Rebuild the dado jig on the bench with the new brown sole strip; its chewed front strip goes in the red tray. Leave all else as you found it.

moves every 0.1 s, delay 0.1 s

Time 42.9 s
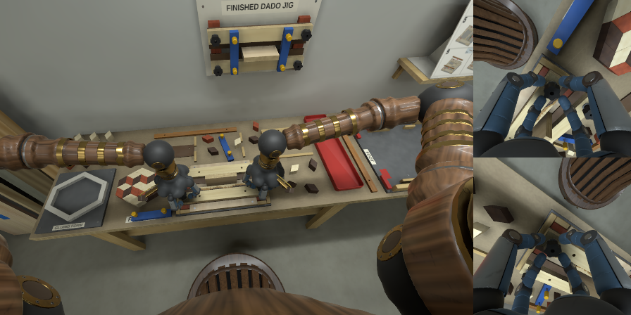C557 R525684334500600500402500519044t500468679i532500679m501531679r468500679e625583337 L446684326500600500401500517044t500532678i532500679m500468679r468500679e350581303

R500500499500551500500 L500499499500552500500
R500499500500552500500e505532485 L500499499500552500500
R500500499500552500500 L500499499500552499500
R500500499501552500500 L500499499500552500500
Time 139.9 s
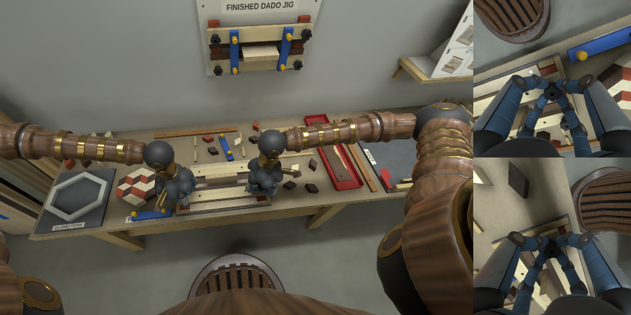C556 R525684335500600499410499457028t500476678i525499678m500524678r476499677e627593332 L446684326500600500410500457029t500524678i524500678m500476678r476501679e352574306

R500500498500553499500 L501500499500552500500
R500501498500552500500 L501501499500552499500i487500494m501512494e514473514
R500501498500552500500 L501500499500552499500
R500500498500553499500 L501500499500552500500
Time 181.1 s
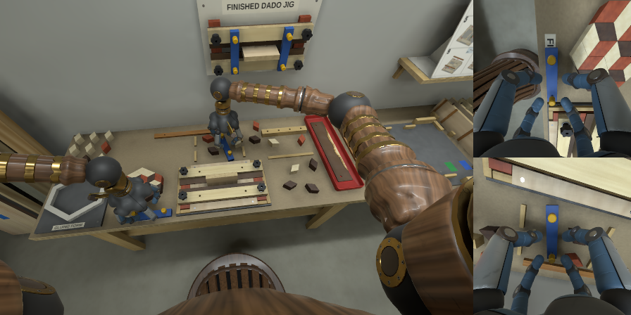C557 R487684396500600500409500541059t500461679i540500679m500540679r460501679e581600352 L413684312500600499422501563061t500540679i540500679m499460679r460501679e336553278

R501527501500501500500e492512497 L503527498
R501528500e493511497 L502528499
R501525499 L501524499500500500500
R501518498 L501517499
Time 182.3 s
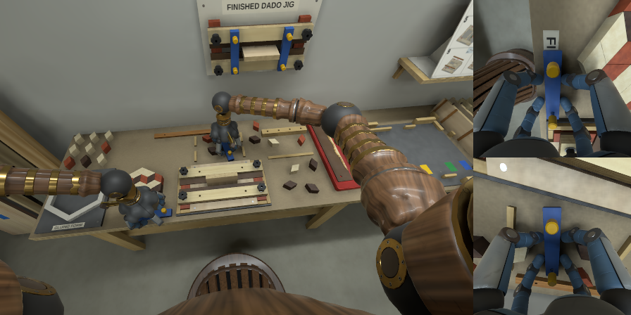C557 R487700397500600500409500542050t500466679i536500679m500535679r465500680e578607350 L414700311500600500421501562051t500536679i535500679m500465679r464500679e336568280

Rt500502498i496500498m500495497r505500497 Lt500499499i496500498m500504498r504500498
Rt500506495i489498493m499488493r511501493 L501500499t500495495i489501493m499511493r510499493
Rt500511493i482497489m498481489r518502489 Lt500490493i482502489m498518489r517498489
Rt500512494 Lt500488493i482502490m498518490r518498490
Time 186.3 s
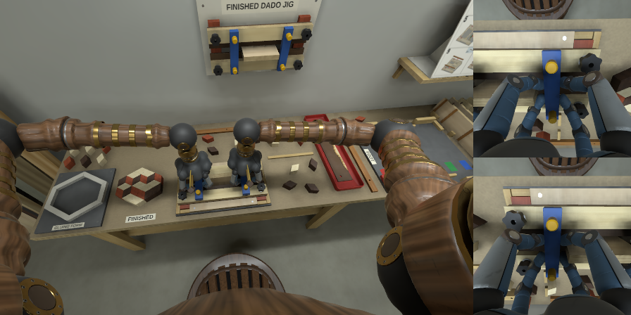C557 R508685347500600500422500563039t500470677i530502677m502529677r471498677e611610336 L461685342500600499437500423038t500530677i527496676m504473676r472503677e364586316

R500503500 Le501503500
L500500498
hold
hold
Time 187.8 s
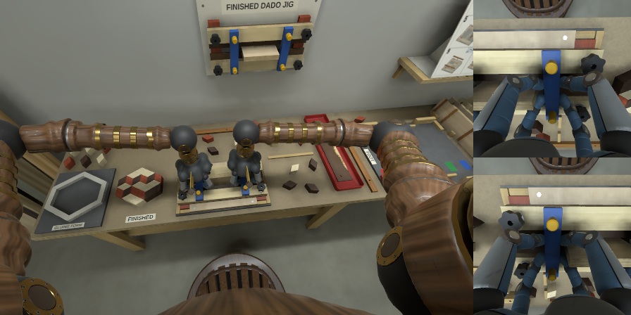C557 R507687347500600500422500563040t500470677i530502677m503530678r471498678e610611336 L460687342500600500436500423039t500531677i528495677m504472677r472504677e364587316

Rt500498500i502499500m499502500r498501500 Lt500502500i502501500m499498500r498499500
Rt500498500i502499500m499502500r497501500 Lt500502500i502501500m499498500r497499500
Rt500494500i505498500m498507500r493502500 Lt500504500i504502500m499496500r495499500
Rt500493501i507498501m497509501r491502501 Lt500504500i504502500m499496500r495499500
Rt500494501m498507501 L500499499t500502500i503501500r497499500
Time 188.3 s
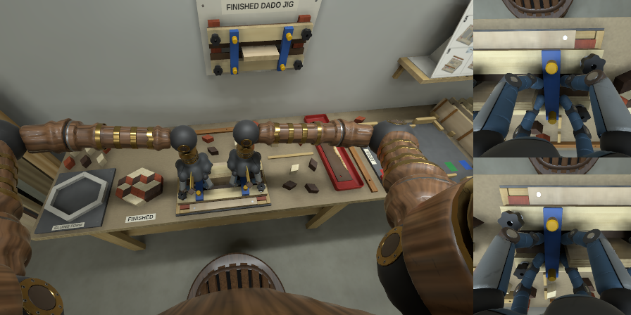C557 R507687347500600500422500563050t500464677i535502677m502534678r466498677e611611336 L460687342500600500437500423047t500535677i532496677m504469677r468503677e364587316

Rr496501501 Li503501500m499497500r497499500
R501498499r496501501 L500497499t500501501i504502501m498496501r497498501
R501489499 L500489499t500502501i505503502m497495502r496498502
R501477500r496501501 L500478499t500503501r496498502
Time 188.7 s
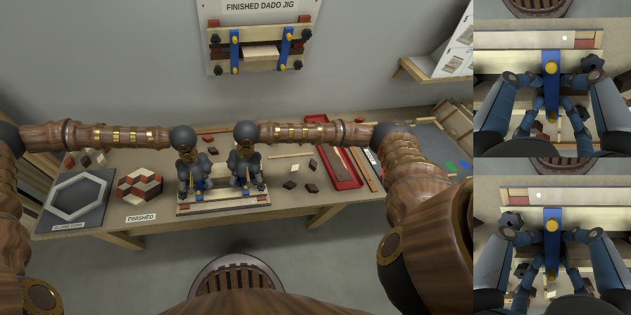C557 R508686347500600500422500563060t500460678i539501678m501539678r462500678e611611336 L460686342501600500437500423053t500537678i536498677m502465677r464502677e364587316

R501466499r498500500 L500467499i503501501m498497501e497480502
R503460496r500500501 L497459496e495475500
R512460492m499500500r501500500 L489458490i501501500e488475492
R523462487 L481462482e480475483
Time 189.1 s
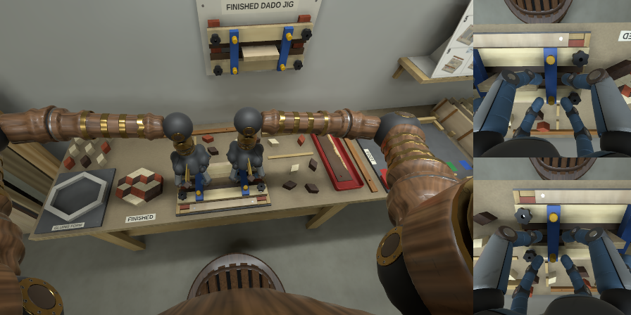C557 R509671346500600500422500563060t500460678i539501678m501539678r459500679e612605338 L459671341500600500437500423059t500539678i539499679m500461678r461500679e362579315

R533467481 L473468475
R539472478 L467472470
R541474477e538484477 L465474469
R539476479 L467476470
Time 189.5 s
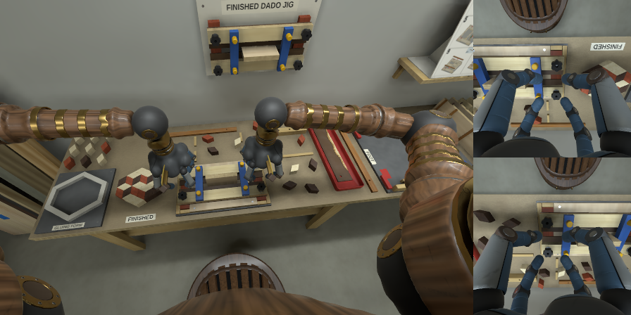C557 R523658339499600501422499563060t500460678i539501678m500539678r460500679e624599332 L447657330501600500436501423059t500539678i539500679m500461678r461500679e350569304

R531481483 L474482476e480481468
R522487488 L481487484e487485477
R512494494 L490494492
hold
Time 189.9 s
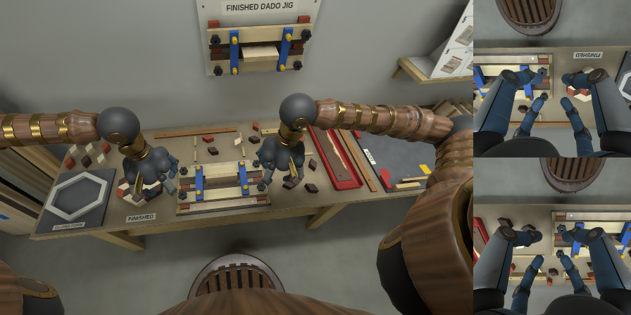C556 R535650333500600501422499563060t500460678i539501678m500539678r460500679e637593323 L436650322501600500437501423059t500539678i539500679m500461678r461500679e340561289

hold
hold
hold
hold
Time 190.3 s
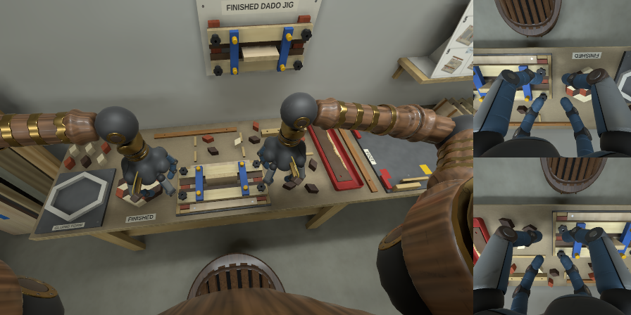C557 R535651333500600500422500563060t500460678i539501678m500539678r460500679e638593321 L436650322501600499437500423059t500539678i539500679m500461678r461500679e339561288

R500499498 L500499498
R500499498 L500499498
hold
hold
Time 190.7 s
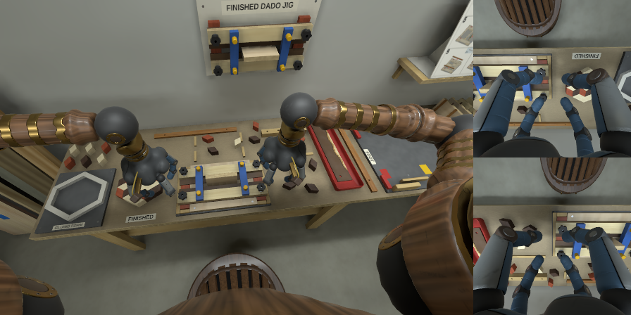C556 R535650332500600500422500563060t500460678i539501678m500539678r460500679e638593322 L436650322500600500437500423059t500539678i539500679m500461678r461500679e339561288

hold
hold
hold
hold
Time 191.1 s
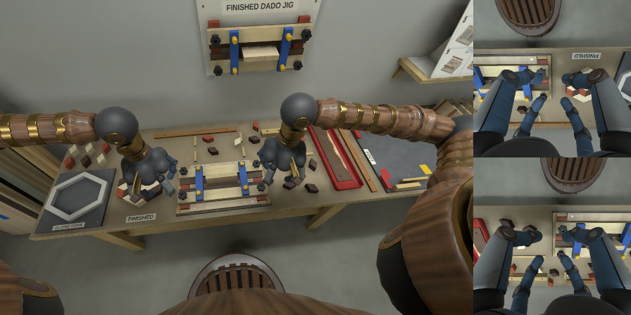C556 R535650332500600500422500563060t500460678i539501678m500539678r460500679e638593322 L436650322500600500437500423059t500539678i539500679m500461678r461500679e339561288

hold
hold
hold
hold
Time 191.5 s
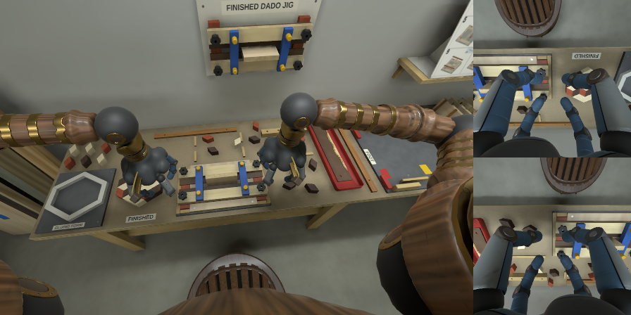C556 R535650332500600500422500563060t500460678i539501678m500539678r460500679e638593322 L436650322500600500437500423059t500539678i539500679m500461678r461500679e339561288

done
